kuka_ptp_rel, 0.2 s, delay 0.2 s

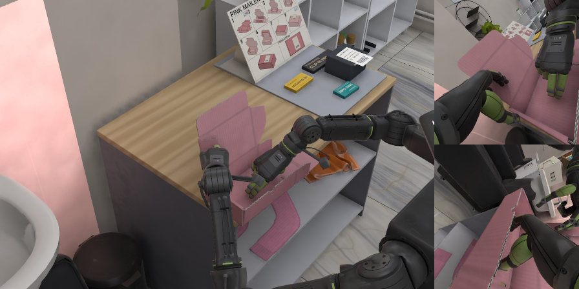R joints 72 25 -70 91 76 -57 -37, 533 24 16, 39 5 -92, -2 100 5, 85, tips 10 -4 124, 22 97 125, 6 93 126, -10 40 60, -21 40 54. L joints 56 39 -32 98 68 -64 -9, 586 151 120, 33 -23 -91, -64 65 -40, 79, tips 15 0 125, 24 -94 126, 7 -95 125, -10 -40 66, -21 -39 60. Torso joints 250. Base. Camera -188 911 1175, 54 -53 -66, -71 -71 -1

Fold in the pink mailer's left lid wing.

R: PTP_REL {A1 1.84, A2 0.66, A3 1.16, A4 1.13, A5 1.34, A6 -2.07, A7 0.78}
R: GRIP(80.6)
R: SET_ring({ring_x 0.1, ring_y -0.2, ring_z 2.9})
L: PTP_REL {A1 -2.62, A2 4.14, A3 1.93, A4 6.32, A5 2.67, A6 -1.85, A7 2.82}
L: GRIP(88.1)
